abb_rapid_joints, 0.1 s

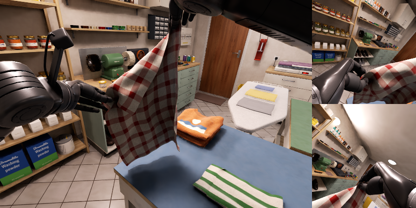R joints 149 41 -100 101 48 -83 72, 552 -237 1376, 74 -26 -61, 58 -21 79, 0, tips 16 38 125, 22 51 126, 3 49 126, -13 47 122, -28 49 109. L joints 90 22 -53 108 45 -82 115, 544 -42 1171, 30 -80 -53, -94 -35 0, 0, tips 16 -43 122, 21 -58 125, 4 -58 124, -12 -54 122, -28 -56 110. Torso joints 228. Base. Head -20 20. Camera 135 -33 1347, 84 -32 -43, -34 -94 4
T_ROB_R: MoveAbsJ [149.1,41.3,-99.6,100.5,47.7,-83.0,72.2], vmax, fine, tool0;
T_ROB_R: g_MoveTo 0.0;
T_ROB_R: Set_thumb [15.8,38.3,125.4];
T_ROB_R: Set_index [21.8,50.8,125.8];
T_ROB_R: Set_middle [3.1,48.7,126.1];
T_ROB_R: Set_ring [-12.7,47.2,121.9];
T_ROB_R: Set_little [-28.0,49.1,109.5];
T_ROB_L: MoveAbsJ [90.4,21.7,-52.7,108.0,45.0,-81.6,114.5], vmax, fine, tool0;
T_ROB_L: g_MoveTo 0.0;
T_ROB_L: Set_thumb [16.2,-42.9,122.1];
T_ROB_L: Set_index [20.6,-58.0,124.7];
T_ROB_L: Set_middle [4.2,-57.9,124.4];
T_ROB_L: Set_ring [-12.4,-54.3,121.5];
T_ROB_L: Set_little [-27.7,-56.4,109.6];
Set_torso [228.2];
Set_base [0.0,0.0,0.0];
Set_head [-20.2,20.1];

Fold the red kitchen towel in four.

T_ROB_R: MoveAbsJ [148.9,42.1,-99.3,100.8,47.9,-81.9,71.6], vmax, fine, tool0;
T_ROB_R: Set_thumb [16.6,55.1,119.7];
T_ROB_R: Set_index [20.3,40.4,122.0];
T_ROB_R: Set_middle [4.0,44.0,123.7];
T_ROB_R: Set_little [-27.8,49.3,109.4];
T_ROB_L: MoveAbsJ [90.7,21.9,-52.3,107.7,46.0,-81.9,113.7], vmax, fine, tool0;
T_ROB_L: Set_thumb [16.3,-48.2,120.0];
T_ROB_L: Set_index [20.4,-52.8,122.8];
T_ROB_L: Set_middle [4.3,-57.1,124.3];
T_ROB_L: Set_ring [-12.4,-54.3,121.6];
Set_base [0.0,-0.2,0.0];
Set_head [-20.1,20.2];
